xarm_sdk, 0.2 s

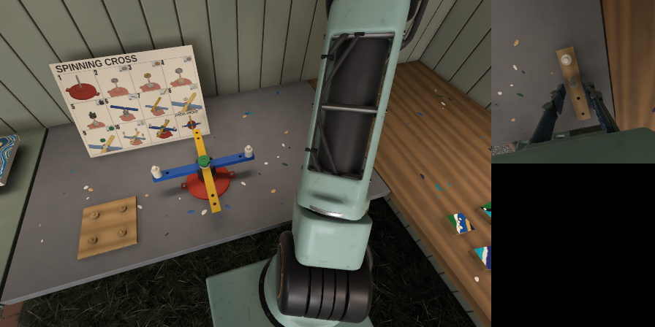R 417 -322 77, -1 0 -100, 0 -100 0, 40. Base. Camera -9 115 647, 57 -16 -81, -28 -96 0
arm.set_servo_cartesian([417.2, -322.1, 77.3, -179.7, 0.4, 0.2])
arm.set_gripper_position(244)
base.move(0.0, 0.0, 0.0)

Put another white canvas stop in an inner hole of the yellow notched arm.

arm.set_servo_cartesian([417.0, -323.0, 56.3, -179.9, 0.3, 0.3])
